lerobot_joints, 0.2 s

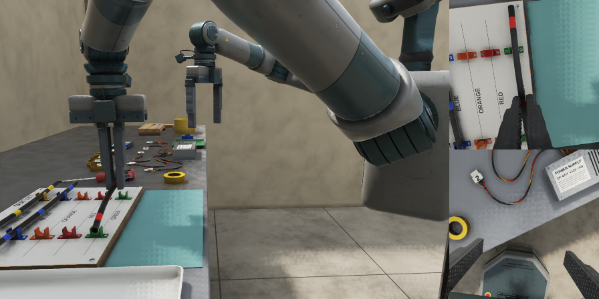R joints 107 11 -82 82 -75 103 -106, 603 13 148, 0 0 -100, 0 -100 0, 128. L joints -29 126 26 107 119 -75 -24, 524 436 76, -1 -1 -100, -80 -59 1, 9. Torso joints 528. Camera 40 837 263, 50 -84 -20, -86 -51 0
{"right_j1.pos": 107.1, "right_j2.pos": 11.3, "right_j3.pos": -81.9, "right_j4.pos": 81.9, "right_j5.pos": -74.7, "right_j6.pos": 103.3, "right_j7.pos": -106.4, "right_grip.pos": 100, "left_j1.pos": -28.7, "left_j2.pos": 126.5, "left_j3.pos": 26.1, "left_j4.pos": 106.8, "left_j5.pos": 119.2, "left_j6.pos": -74.7, "left_j7.pos": -23.7, "left_grip.pos": 7, "t1.pos": 528.1}

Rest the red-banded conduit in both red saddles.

{"right_j1.pos": 107.2, "right_j2.pos": 11.4, "right_j3.pos": -81.9, "right_j4.pos": 82.0, "right_j5.pos": -74.7, "right_j6.pos": 103.3, "right_j7.pos": -106.3, "right_grip.pos": 100, "left_j1.pos": -32.9, "left_j2.pos": 127.0, "left_j3.pos": 27.1, "left_j4.pos": 99.1, "left_j5.pos": 118.8, "left_j6.pos": -74.9, "left_j7.pos": -31.2, "left_grip.pos": 0, "t1.pos": 528.1}
